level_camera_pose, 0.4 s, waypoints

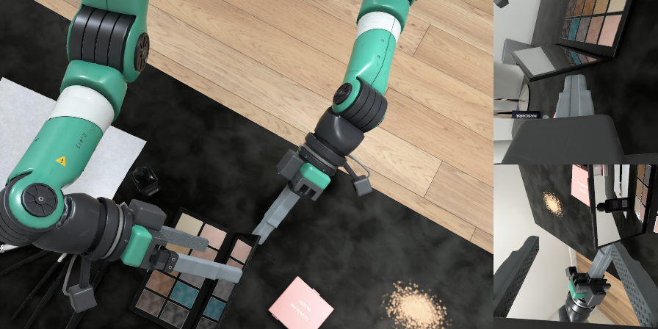R -38 681 57, 76 64 -14, -51 71 49, 80. L 26 796 103, -58 41 -71, -12 81 57, 0. Base. Camera 849, 1 97 26, 100 -1 0
R490670264576564486449571549080 L506699276442541429488581557000 B500500500

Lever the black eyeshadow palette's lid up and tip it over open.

R489668266579559482454575547080 L510697277442541429488581557040
